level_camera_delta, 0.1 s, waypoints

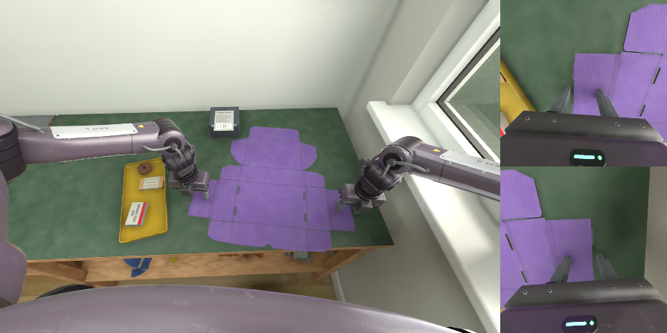R 319 659 299, -5 100 1, 99 5 -9, 49. L -179 659 351, 5 100 1, 99 -5 -12, 50. Base. Head 6 54. Camera 673, 0 81 58, 100 0 0

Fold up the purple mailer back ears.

R500505499499500501501 L500503499499500499501 B500500500 E497501
